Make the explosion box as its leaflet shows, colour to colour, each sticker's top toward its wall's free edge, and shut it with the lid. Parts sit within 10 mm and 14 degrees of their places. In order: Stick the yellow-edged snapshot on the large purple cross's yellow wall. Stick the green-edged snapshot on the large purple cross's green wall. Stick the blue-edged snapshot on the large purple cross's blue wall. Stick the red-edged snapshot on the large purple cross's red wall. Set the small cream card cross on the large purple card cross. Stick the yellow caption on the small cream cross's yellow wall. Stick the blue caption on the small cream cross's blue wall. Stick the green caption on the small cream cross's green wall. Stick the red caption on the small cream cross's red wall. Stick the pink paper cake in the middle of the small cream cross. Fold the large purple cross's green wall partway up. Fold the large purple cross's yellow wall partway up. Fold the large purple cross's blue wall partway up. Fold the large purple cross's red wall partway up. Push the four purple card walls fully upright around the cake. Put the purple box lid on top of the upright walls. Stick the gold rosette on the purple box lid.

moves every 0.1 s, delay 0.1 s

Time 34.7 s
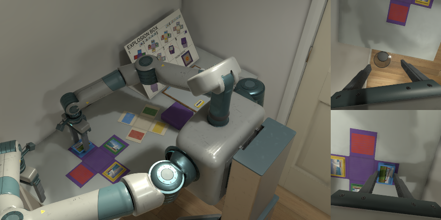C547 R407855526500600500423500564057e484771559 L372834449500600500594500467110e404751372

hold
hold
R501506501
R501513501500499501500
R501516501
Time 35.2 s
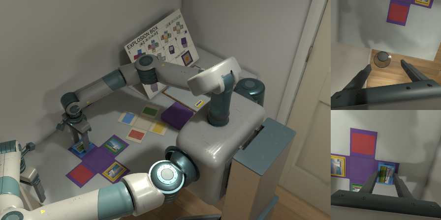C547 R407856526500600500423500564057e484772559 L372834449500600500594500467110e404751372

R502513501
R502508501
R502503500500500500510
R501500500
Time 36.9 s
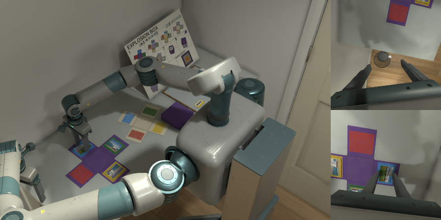C547 R407858526500600500422500563035e484773559 L372834449500600500594500467110e404751372

R502500500
R502504500
R502507500
R501507500
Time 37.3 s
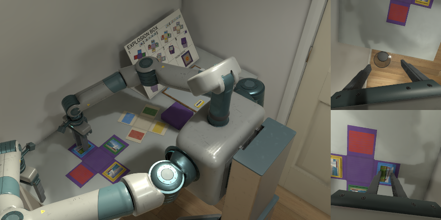C547 R407860526500600500422500563035e484774559 L372834449500600500594500467110e404751372

hold
hold
hold
R501493501
R502482501500501501500
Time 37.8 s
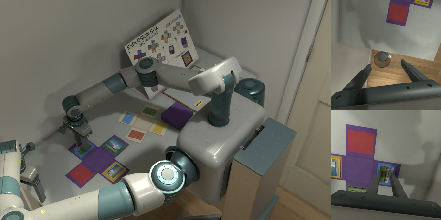C547 R407860526500600500422500563035e484774558 L372834449500600500594500467110e404751372

R508466506500505501500
R518455511500510500537
R532460522500520500500
R545473531499528500500
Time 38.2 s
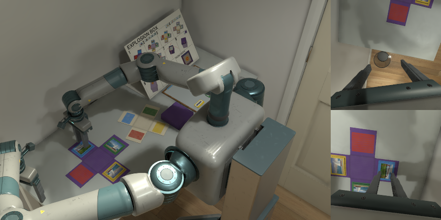C547 R410849529499600500427499568059e488767566 L372834449500600500594499467110e404751372

R556488540499536500500
R562495544499540499500
R565498546500542499500e553495554
R567499546500543499500e555495550
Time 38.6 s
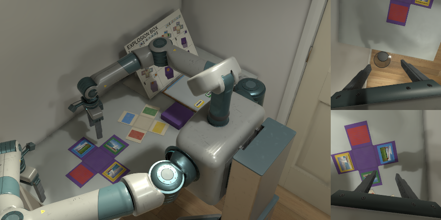C547 R431844544499600500466499594072e504763586 L372834449500600500594499467110e404751372

R567500546500543499500e559496547
R567500546499543499500e561497543
R566500547499543499500
R567500547499543499500
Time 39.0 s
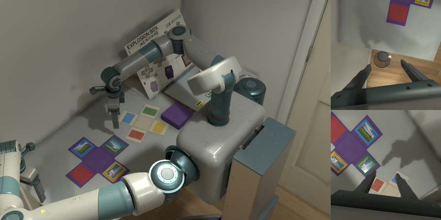C547 R453844559499600501516500599072e525762602 L372834449500600500594499467110e404751371

R566500547499543499500
R566500546500543499500
R566500546500543499500
R566500546500542499500e574498518
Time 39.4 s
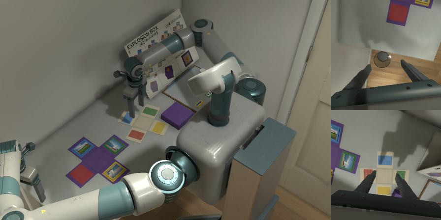C547 R472844573499600500557500582072e550762612 L372834449500600500594500467110e404751371

R566500547500542499500e574497513
R566500546500542499500
R566499546500542499500
R566499546500542499500
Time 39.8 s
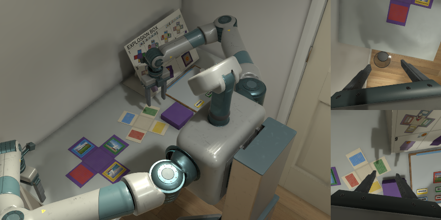C547 R494845589500600500589500545072e577761615 L372834449500600500594500467110e404751372

R565499546500542500500
R565500546500542500500
R565500546500543500500e568498487
R565500546500542499500e562495485
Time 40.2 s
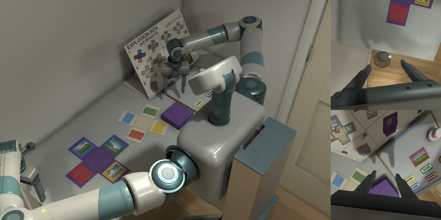C547 R519845606500600500599500490072e603762612 L372834449500600500594500467110e404751372

R562499543500540499500
R557500540500537499500
R548507533500531499500
R537516525501524500500
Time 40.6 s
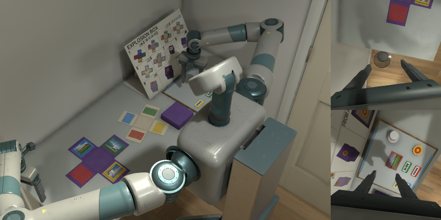C547 R537845619500600499587500451072e621761606 L372834449500600500594500467110e404751372

R523522515501514500500
R511521507501507500500
R504514502
R500507500
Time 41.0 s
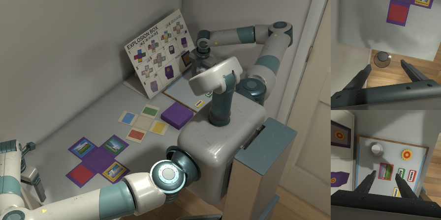C547 R544852624500600500578500437072e624763605 L372834449500600500594500467110e404751372

hold
hold
R501499499
hold
hold
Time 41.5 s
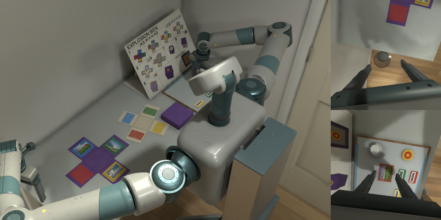C547 R544853624500600500578500437072e624763605 L372834449500600500594500467110e404751372

hold
R500499499
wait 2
R499507499
R498514499500501500500
R498518499
R499515499
